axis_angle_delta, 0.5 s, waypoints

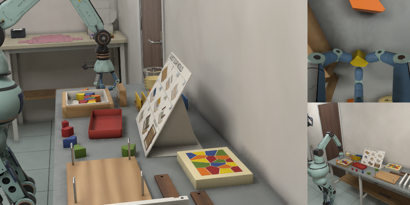R 471 3 26, 0 0 -100, 72 69 0, 30, tips 0 -23 132, 20 12 132, -20 12 132. Base. Camera 185 -2310 586, 21 94 -26, 97 -23 -3

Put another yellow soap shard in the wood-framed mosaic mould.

position: 0.0 0.0 0.0; rotation: 0.04 -0.06 -1.00 0.7; gripper: 0.6; thumb: 0.0 0.7 0.0; index: -0.6 -0.4 0.0; middle: 0.6 -0.4 0.0
base: 0.0 0.0 0.0
